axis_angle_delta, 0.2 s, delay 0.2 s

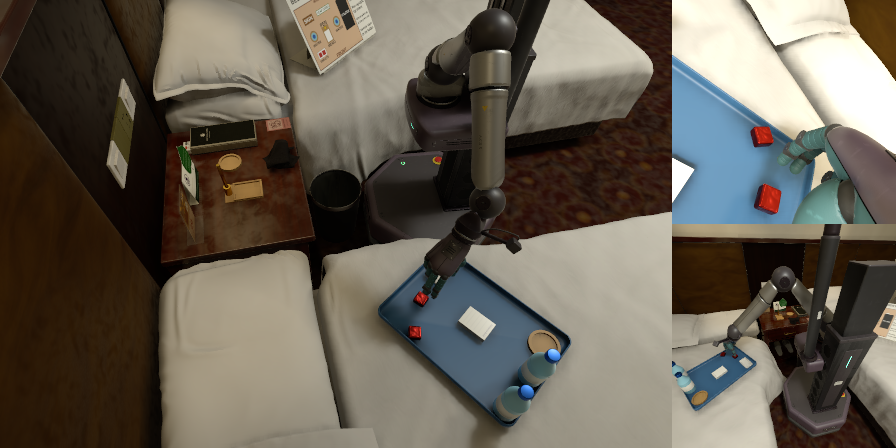R 174 594 630, -1 0 -100, 80 60 -1, 68, tips 15 6 125, 24 88 126, 6 89 125, -10 40 66, -22 39 59. Base. Camera 476 1063 1546, -5 -59 -80, -100 10 -1

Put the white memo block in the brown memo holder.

position: -7.7 7.3 -1.8; rotation: 0.09 -0.01 1.00 4.4; gripper: 6.8; thumb: 0.0 0.0 0.0; index: 0.0 0.1 0.0; middle: 0.0 0.0 0.0; ring: 0.0 0.0 0.0; little: 0.0 0.0 0.0
